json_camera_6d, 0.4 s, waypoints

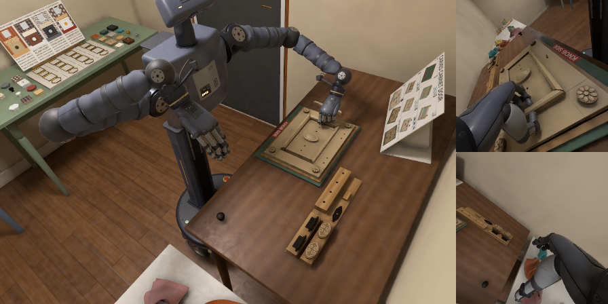R -52 -25 860, 11 68 72, 78 39 -49, 96, tips 15 -12 123, 21 106 124, 4 106 125, -13 107 122, -28 104 102. L 450 -137 1467, 10 70 71, 61 -61 51, 4, tips 18 -33 106, 19 -59 108, 7 -45 63, -10 -42 56, -22 -42 51. Base. Camera 1052, -11 -68 -72
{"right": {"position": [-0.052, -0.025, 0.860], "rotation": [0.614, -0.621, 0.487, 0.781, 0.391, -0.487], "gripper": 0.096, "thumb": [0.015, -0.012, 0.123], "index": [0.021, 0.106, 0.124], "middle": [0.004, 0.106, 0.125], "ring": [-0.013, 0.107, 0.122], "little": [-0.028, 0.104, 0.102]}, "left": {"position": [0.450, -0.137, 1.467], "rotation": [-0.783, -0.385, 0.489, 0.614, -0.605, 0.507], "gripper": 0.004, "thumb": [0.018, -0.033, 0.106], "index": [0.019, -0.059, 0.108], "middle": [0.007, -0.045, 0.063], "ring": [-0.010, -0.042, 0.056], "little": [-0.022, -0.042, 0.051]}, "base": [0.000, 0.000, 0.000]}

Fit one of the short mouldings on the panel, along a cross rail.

{"right": {"position": [-0.052, -0.025, 0.860], "rotation": [0.614, -0.621, 0.487, 0.781, 0.390, -0.487], "gripper": 0.096, "thumb": [0.015, -0.012, 0.123], "index": [0.021, 0.106, 0.124], "middle": [0.004, 0.106, 0.125], "ring": [-0.013, 0.107, 0.122], "little": [-0.028, 0.104, 0.102]}, "left": {"position": [0.449, -0.133, 1.469], "rotation": [-0.783, -0.384, 0.489, 0.614, -0.606, 0.506], "gripper": 0.000, "thumb": [0.018, -0.040, 0.103], "index": [0.020, -0.050, 0.104], "middle": [0.007, -0.045, 0.063], "ring": [-0.010, -0.041, 0.057], "little": [-0.021, -0.041, 0.051]}, "base": [0.000, 0.000, 0.000]}
